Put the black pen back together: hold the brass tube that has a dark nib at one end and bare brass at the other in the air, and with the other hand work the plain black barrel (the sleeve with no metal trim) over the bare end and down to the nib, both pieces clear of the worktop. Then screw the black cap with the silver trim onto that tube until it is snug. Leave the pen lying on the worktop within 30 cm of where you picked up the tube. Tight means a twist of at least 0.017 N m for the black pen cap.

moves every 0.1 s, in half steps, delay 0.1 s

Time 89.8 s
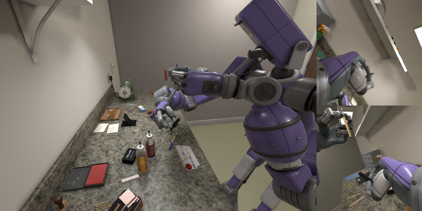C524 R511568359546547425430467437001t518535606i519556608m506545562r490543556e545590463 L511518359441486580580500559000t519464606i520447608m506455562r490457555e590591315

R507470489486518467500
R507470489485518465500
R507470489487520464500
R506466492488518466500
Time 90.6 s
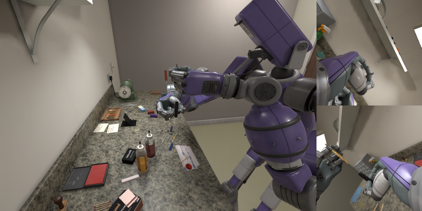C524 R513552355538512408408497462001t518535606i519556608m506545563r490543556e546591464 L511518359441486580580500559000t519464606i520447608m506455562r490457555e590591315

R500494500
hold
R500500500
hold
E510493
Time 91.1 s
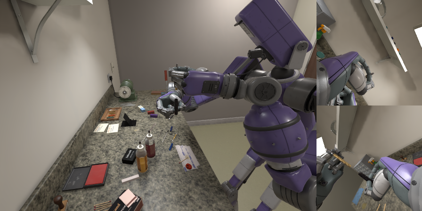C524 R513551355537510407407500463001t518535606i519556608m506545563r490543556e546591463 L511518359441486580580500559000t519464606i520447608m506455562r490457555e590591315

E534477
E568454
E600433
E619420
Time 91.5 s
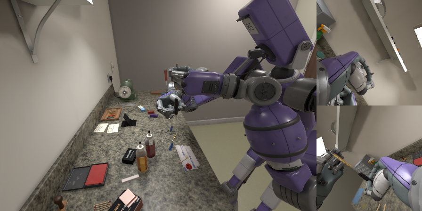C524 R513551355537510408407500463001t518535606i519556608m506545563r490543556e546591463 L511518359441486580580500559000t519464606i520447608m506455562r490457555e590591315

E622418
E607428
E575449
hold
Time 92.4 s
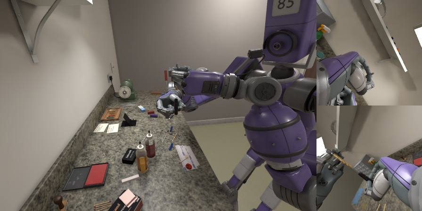C524 R513551355537510408407500463001t518535606i519556608m506545563r490543556e546591463 L511518359441486580580500559000t519464606i520447608m506455562r490457555e590591315

hold
R498496504507500504500 L500500500503500499500
R496490507516500508500 L500500500505500498500
R495482509526500511500 L500500500505500498500
R496480512531498514500 L501502498505500498500
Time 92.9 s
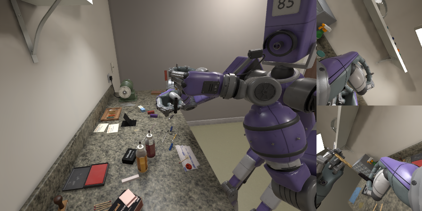C524 R512550356536519409407499463001t518535606i519556608m506545563r490543556e545589463 L511518359441485579580498559000t519464606i520447608m506455562r490457555e590591316

R495478513529500513500t500507497i502492495
R496478512524500510500
R497482505514500507500
R499488502t500506497
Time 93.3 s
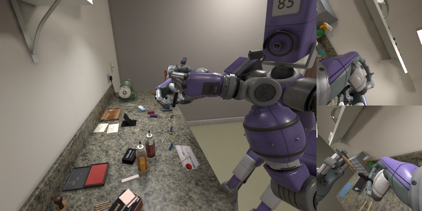C524 R512546359534539414407498463001t517535606i519556608m506545563r490543556e539578464 L511518358441484579580496559000t519464606i520447608m506455562r490457555e590592316

R500494500502500501500
R500496500
hold
hold
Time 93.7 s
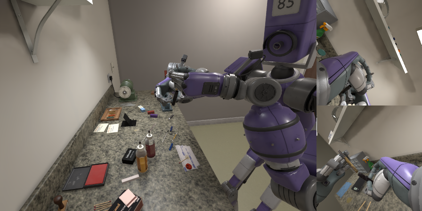C524 R511545359533541415407498463001t517535606i520556608m506545563r490543556e538576463 L511518358441484579580496559000t519464606i520447608m506455562r490457555e590592316

hold
R501500498504502493500
R501500498507506486500
R501498498507504490500
R502498496505502496500
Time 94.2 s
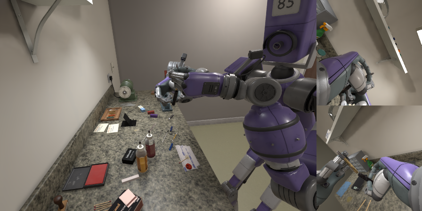C524 R512545359534541415407504465001t517535606i520556608m506545563r490543556e537574462 L511518358441484579580496559000t519464606i520447608m506455562r490457555e590592316

hold
hold
hold
R502500501497500501500
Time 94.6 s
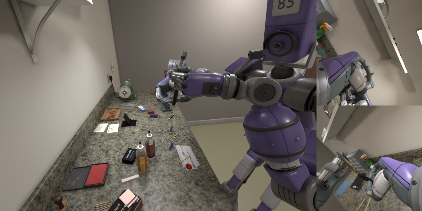C524 R512544358534542416406506465001t517535606i520556608m506545563r490543556e537573462 L511518358441484579580496559000t519464606i520447608m506455562r490457555e590592316

R499500502
R499500502499498502500
hold
R500500500500500500500
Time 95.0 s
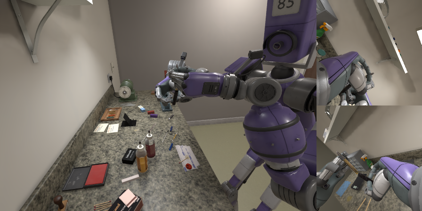C524 R512544359534542416407505465001t517535606i520556608m506545563r490543556e537574462 L511518358441484579580496559000t519464606i520447608m506455562r490457555e590592316

hold
hold
hold
R498500499503500499500
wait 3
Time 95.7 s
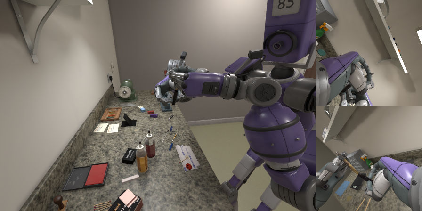C524 R511544359534542416407506465001t517535606i520556608m506545563r490543556e537573462 L511518358441484579580496559000t519464606i520447608m506455562r490457555e590592316

hold
Rt502506497i501493495
hold
hold
hold
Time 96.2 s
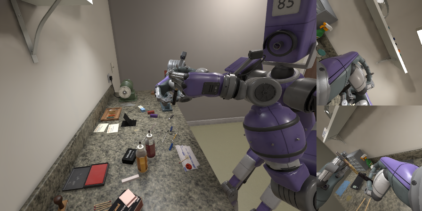C524 R512544359534542416407506465001t518535606i520556608m506545563r490543556e537573462 L511518358441484579580496559000t519464606i520447608m506455562r490457555e590592316

R501498498499500502500 Lt500494499i501509493
hold
R500498500
R500496500
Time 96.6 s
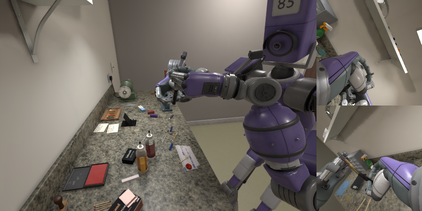C524 R512544358534542416407505465001t518534606i520556608m506545563r490543556e537573461 L511518358441484579580496559000t518464606i520447608m506455562r490457555e590592316

hold
R500498500
R500498500
hold
R501498498 Lt501493497
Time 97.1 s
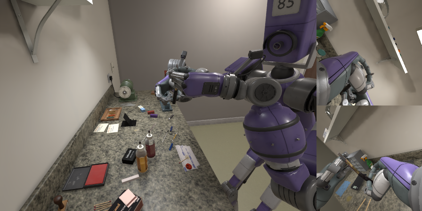C524 R512543358534542416407505465001t518534606i520556608m506545563r490543556e536573461 L511518358441484579580496559000t518464607i520447608m506455562r490457555e590592316

R502500496496500498500
R503502495488500496500
R501502494483500494500e510520507
R502502492479500492500
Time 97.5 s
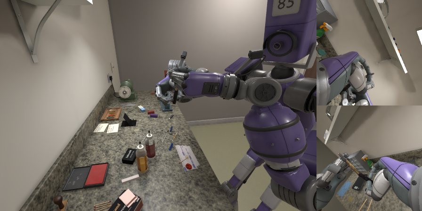C524 R512543358534539414407505465001t518534606i520556608m506545563r490543556e537574461 L511518358441484579580496559000t519464606i520447608m506455562r490457555e590592316

R504500493478500491500
R504502493478500491500
R502500492479500492500
R504500493481500493500
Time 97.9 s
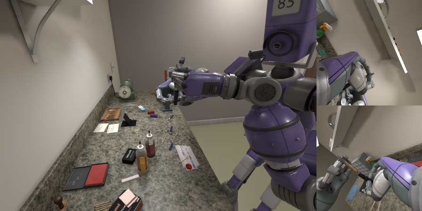C524 R513543356536523410407505464001t518535606i520556608m506545563r490543556e540580462 L511518358441484579580496559000t519464606i520447608m506455562r490457555e590592316

R503498495485500495500
R503498495489500495500
R502496496493500496500
hold
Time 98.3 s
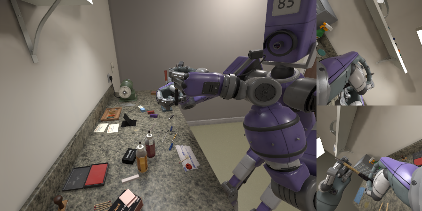C524 R513542354537511408407506463001t518535606i520556608m506545563r490543556e542585461 L511518358441484579580496559000t519464606i520447608m506455562r490457555e590591316

R500494500t501508497i500492496 Lt501493497i501510492
R500492500t502509496i501491495 Lt502491496i502512490
R500500500t502512494i502488493 L500500500t502488495i502514489
Ri502488492 Lt502487494i503515488
